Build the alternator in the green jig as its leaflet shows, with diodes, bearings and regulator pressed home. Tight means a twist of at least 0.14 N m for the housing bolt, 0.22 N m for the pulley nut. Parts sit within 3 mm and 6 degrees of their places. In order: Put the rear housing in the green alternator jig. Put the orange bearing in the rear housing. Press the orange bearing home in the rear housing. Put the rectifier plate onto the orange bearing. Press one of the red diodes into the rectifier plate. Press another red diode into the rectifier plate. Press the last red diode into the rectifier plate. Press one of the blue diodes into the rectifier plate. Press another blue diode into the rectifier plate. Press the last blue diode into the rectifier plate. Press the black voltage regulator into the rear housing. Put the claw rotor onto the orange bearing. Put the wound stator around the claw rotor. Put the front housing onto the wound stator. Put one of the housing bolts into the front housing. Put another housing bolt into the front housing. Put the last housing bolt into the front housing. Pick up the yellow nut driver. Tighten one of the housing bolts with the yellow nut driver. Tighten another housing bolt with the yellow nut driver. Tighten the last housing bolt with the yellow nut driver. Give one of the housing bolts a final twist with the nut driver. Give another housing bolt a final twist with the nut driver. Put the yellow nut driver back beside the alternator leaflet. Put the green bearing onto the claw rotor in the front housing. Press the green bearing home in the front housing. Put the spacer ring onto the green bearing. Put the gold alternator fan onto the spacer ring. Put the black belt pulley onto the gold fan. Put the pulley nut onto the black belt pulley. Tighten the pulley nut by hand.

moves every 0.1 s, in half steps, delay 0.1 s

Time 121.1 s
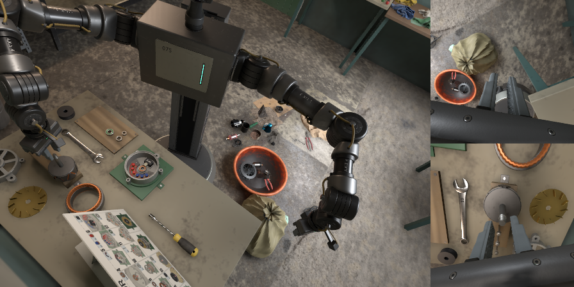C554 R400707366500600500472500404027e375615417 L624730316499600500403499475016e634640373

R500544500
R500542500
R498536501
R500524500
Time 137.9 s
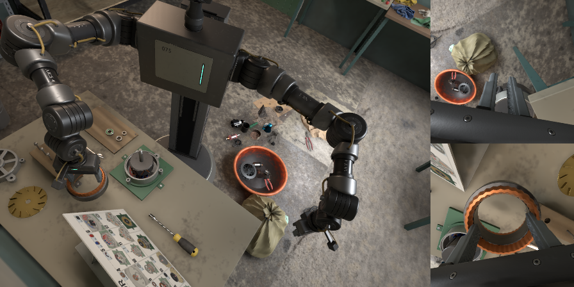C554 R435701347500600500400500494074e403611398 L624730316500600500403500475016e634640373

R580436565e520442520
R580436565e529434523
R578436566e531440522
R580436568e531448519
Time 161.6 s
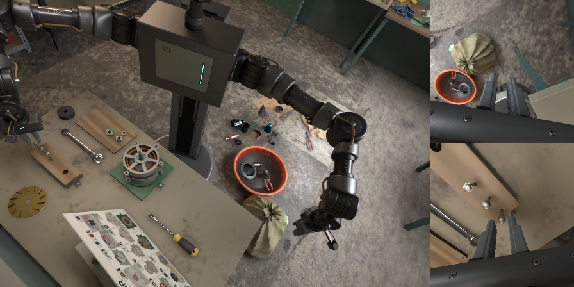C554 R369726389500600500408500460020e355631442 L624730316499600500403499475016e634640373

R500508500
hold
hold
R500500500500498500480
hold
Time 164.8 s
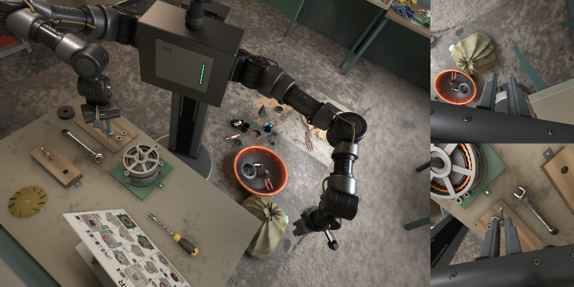C554 R442699393499600500409499459009e391605408 L624730316499600500403499475016e634640373

R591484505
R571490502
R547498503
R524506502
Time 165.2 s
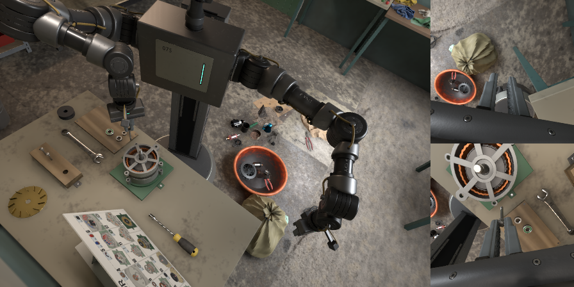C554 R460696394499600500409499459009e405602402 L625730316499600500403499475016e634640373

R508512501
R500512500
R498508501
hold
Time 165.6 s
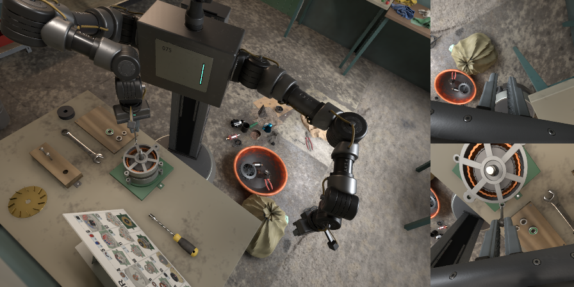C554 R462698395500600500409500459009e406604400 L624730316499600500403499475016e634640373

hold
R500500500
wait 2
R500504500
R498508501
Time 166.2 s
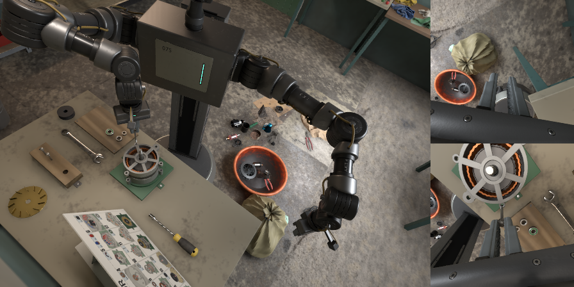C554 R462699395500600500409500459009e406604400 L624730316499600500403499475016e634640373

R498514501
R498516501
R500516500
R500512500
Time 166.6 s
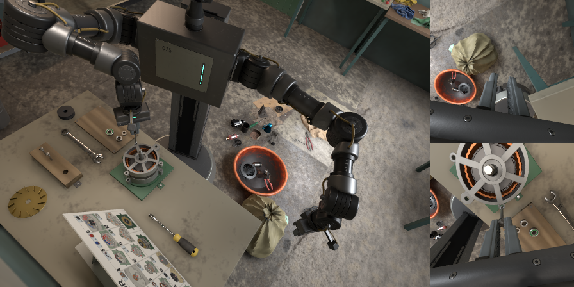C554 R461702395500600500409500459009e406607398 L624730316499600500403499475016e634640373

R500514500
R500518500
R500524500
R498530501e505518489
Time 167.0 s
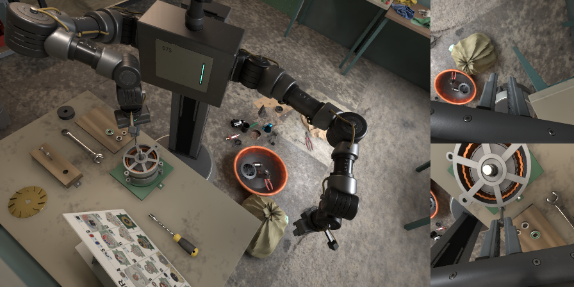C554 R462706395499600500409500459009e407610397 L624730317499600500403499475016e634640373

R498538501
R500542500
R500540500
R500534500
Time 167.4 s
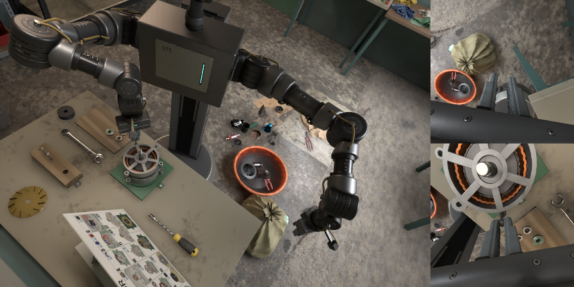C554 R461714395499600501409500459009e408616394 L624730316499600500403499475016e634640373

R500526500
R500520500
R498512501
R498508501
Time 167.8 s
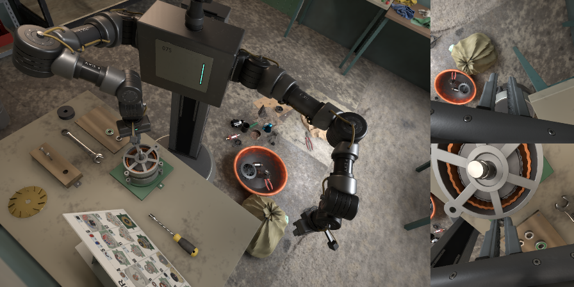C554 R461719395500600500409500459009e408620392 L624730316499600500403499475016e634640373

hold
hold
R500504500500500500511
hold
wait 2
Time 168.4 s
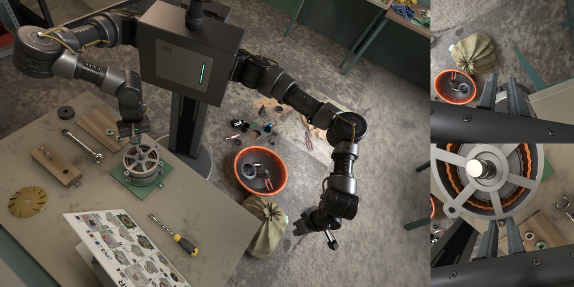C554 R461719395500600500409500459020e408621392 L624730317499600500403499475016e634640373

hold
hold
R498494501
R498484501
R494476499500502500500
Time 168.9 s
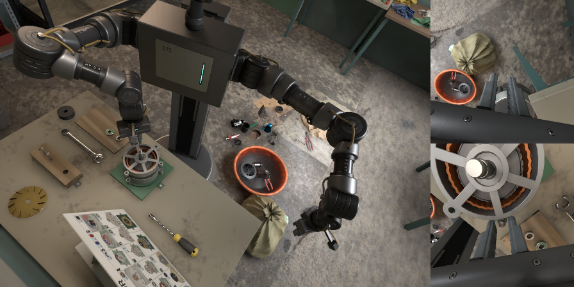C554 R461718395500600500409500459020e408620392 L624730316499600500403499475016e634640373

R487470499500506500500
R470476497500510500500
R448488493500516500500
R426500490500524500500e433498537
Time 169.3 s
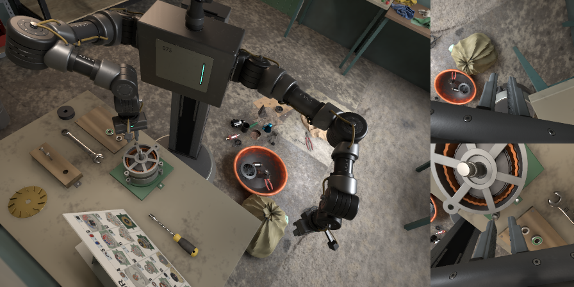C554 R456713394499600500406500466020e401616396 L625730317499600500403499475016e634640373

R408504486500532500500
R398504486500536500500
R393504486500536500500
R395504485500536500500
